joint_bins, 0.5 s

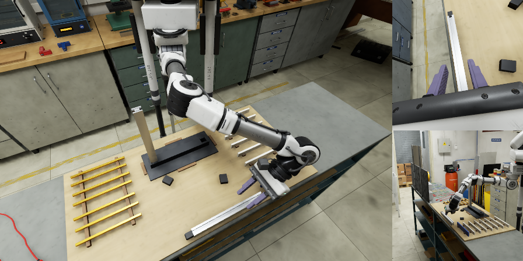R joints -9 99 -110 74 75 -109 138, 767 289 91, 36 -61 -71, -86 -51 0, 40. Torso joints 670. Base. Camera 1017 159 695, -65 -6 -75, -7 100 -2

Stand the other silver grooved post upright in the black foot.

126 115 124 123 119 135 132 92 128 128 128 128
